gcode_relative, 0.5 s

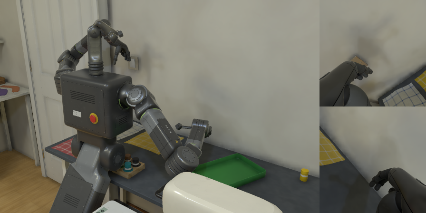R 342 -349 113, 32 10 -94, 89 31 33, 58, tips 15 10 124, 24 83 125, 7 83 125, -10 40 66, -21 39 59. L 418 201 445, 0 0 -100, -99 10 0, 96, tips 15 12 123, 21 -106 124, 4 -106 125, -13 -107 122, -28 -104 102. Base. Camera -977 -951 831, 79 51 -35, 54 -84 0

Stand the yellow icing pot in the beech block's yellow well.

T1 G91 G1 X26.8 Y-67.6 Z0.8 A0.5 B-0.3 C-18.2 S59.4
